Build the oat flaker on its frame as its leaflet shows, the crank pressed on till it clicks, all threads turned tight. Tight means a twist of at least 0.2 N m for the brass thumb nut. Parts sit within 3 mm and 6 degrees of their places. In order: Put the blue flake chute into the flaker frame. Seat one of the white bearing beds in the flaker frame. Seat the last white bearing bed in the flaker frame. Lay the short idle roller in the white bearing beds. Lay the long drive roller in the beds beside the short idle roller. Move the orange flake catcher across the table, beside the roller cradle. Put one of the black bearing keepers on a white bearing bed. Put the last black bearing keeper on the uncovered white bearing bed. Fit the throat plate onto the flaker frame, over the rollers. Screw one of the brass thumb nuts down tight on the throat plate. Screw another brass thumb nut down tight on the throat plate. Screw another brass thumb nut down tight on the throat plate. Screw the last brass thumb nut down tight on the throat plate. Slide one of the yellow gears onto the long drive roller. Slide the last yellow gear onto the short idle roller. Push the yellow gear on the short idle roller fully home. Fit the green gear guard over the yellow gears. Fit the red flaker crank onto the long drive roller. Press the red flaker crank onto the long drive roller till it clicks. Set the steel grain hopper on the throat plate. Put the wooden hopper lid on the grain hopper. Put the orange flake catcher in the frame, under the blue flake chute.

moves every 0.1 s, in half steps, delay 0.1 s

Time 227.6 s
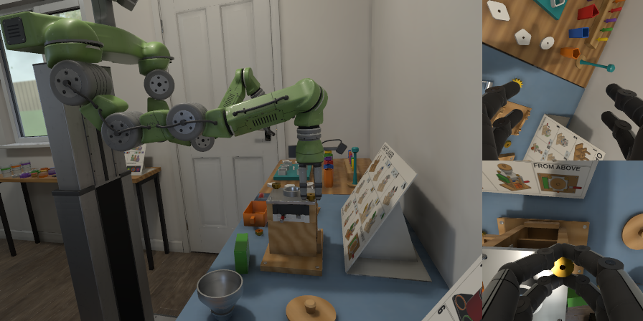C512 R541568438500600500481500402000t519496646i518503646m482504645r482497645e464513446 L540534577557581513579442518098t519557647i518443647m482443647r482557647e455541557

R498496501500552500500
R498498499500596500500t499528481i500460468m500463472r500539469
R498498499500620500500t499531477i500456462m500459466r500543463
R498498499499622498500t499533474i500454456m500457461r500545458
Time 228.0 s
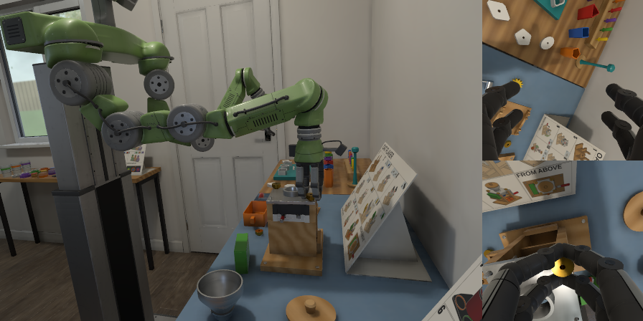C512 R541568438500600500448500415000t519497645i518503646m482503644r482497646e464515446 L540534577557581513579442518098t519557647i518443647m482443647r482557647e455541557

R498498499499624498500
R498498499500624500500
R498498499502624499500
R498498499500624500500t499532475r500546457
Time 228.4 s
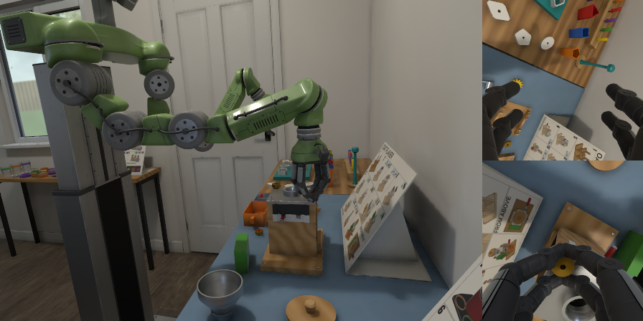C512 R541568438500600500401500486000t519498645i518504647m482503644r482496646e465519446 L540534577557581513579442518098t519557647i518443647m482443647r482557647e455541557

R496498499500624500500i500452455
R496498499500622500500
R498498499500622500500
R498498499500624500500i500451454r500547456
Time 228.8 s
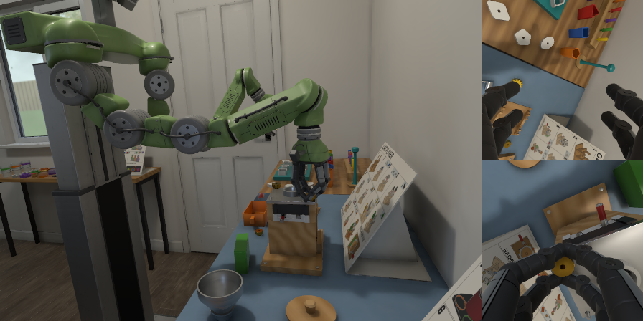C512 R541568438500600500427501568000t519498644i518505647m482503644r482496647e466522446 L540534577557581513579442518098t519557647i518443647m482443647r482557647e455541557

R496498501500624500500
R496498501502624499500
R498498499502624499500
R498498499500622500500
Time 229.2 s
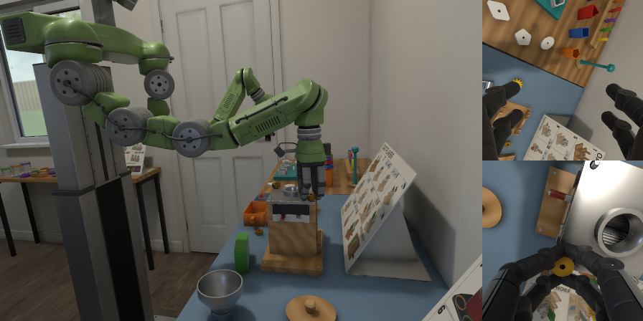C512 R541568438500600500506500600000t519498645i518506647m482503644r482495647e466525446 L540534577557581513579442518098t519557647i518443647m482443647r482557647e455541557

R496496501500622500500
R498498501499624498500
R498498499500624500500
R496496499500624500500m500458462r500545457
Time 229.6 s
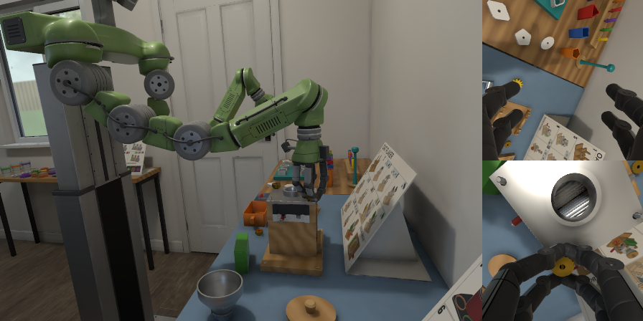C512 R541568438500600500581500558000t519498645i518506647m482502644r482497646e467526446 L540534577557581513579442518098t519557647i518443647m482443647r482557647e455541557

R496496499500624500500
R496498501499616498500i500451454m500458463r500545457
R496496501499576498500t499523484i500461469m500468476r500536471
R496496501502526499500t499503496i500486490m500492494r500512491
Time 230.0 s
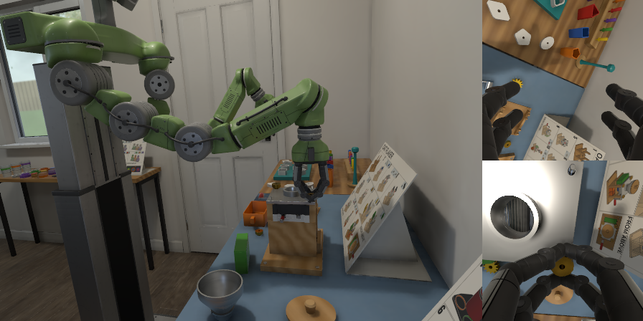C512 R541568438500600499597500476000t519498644i518506647m482502644r482496646e467527446 L541534577557581513579442518098t519557647i518443647m482443647r482557647e455541557

R498498501502460499500t499488501i500507498m500512502r500491499
R498498501500408500500t499487502i500510499m500514503r500490499
R496496499498380501500i500514502m500515504
R496498499500376500500t500493502i500510502m500510503r500492502
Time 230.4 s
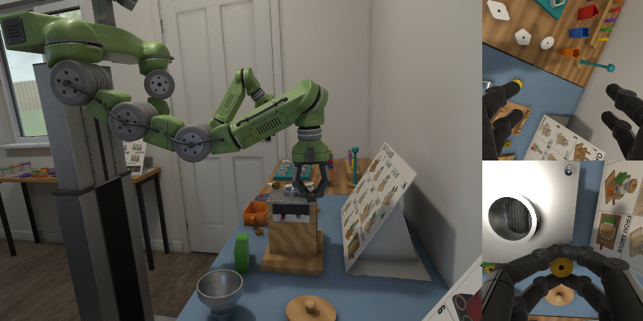C512 R541568438500600500600500494003t518489645i518508645m482508644r482490645e467527446 L540534577557581513579442518098t519557647i518443647m482443647r482557647e455541557

R496500499500374500500t500498501i500503501m500503501r500497501
R496498499500374500500
R496498499500376500500t500501500
R495498497500376500500
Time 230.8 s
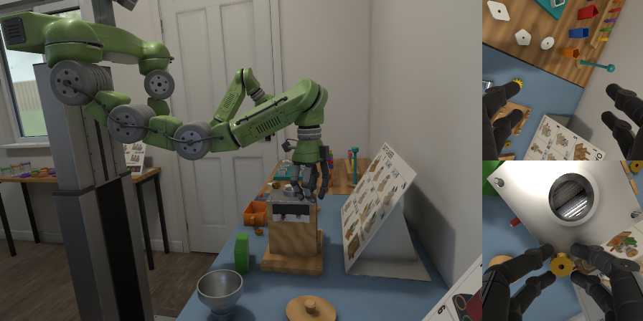C512 R541568438500600500567500574018t518483647i518517647m482517647r482484647e467526446 L540534577557581513579442518098t519557647i518443647m482443647r482557647e455541557

R498498499500376500500
R496500499500376500500
R496498499500376500500
R496498499500376500500
